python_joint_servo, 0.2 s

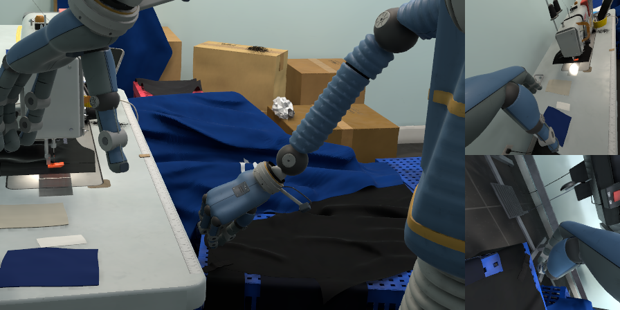R joints 66 21 43 55 -48 16 -64, 785 -248 407, 45 -24 -86, 50 87 2, 0, tips 25 61 197, 31 85 200, 11 70 111, -19 66 98. L joints 163 27 -35 121 -98 15 57, 526 596 945, 0 0 -100, -100 0 0, 154, tips 26 17 196, 37 -167 198, 7 -168 200, -22 -169 194. Torso joints 204. Camera -218 1387 1297, 48 -82 -32, -85 -52 4
right.servo_j([1.161, 0.364, 0.751, 0.963, -0.843, 0.286, -1.108])
right.gripper.move(0.000)
right.move_thumb(0.025, 0.061, 0.197)
right.move_index(0.031, 0.085, 0.200)
right.move_middle(0.011, 0.070, 0.111)
right.move_ring(-0.019, 0.066, 0.098)
left.servo_j([2.846, 0.468, -0.619, 2.104, -1.708, 0.261, 0.994])
left.gripper.move(0.154)
left.move_thumb(0.026, 0.017, 0.196)
left.move_index(0.037, -0.167, 0.198)
left.move_middle(0.007, -0.168, 0.200)
left.move_ring(-0.022, -0.169, 0.194)
torso.move(0.204)

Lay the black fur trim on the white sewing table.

right.servo_j([1.061, 0.380, 0.883, 0.858, -1.251, 0.250, -0.907])
right.gripper.move(0.017)
right.move_thumb(0.026, 0.042, 0.197)
right.move_index(0.028, 0.107, 0.200)
right.move_middle(0.011, 0.070, 0.119)
right.move_ring(-0.019, 0.065, 0.106)
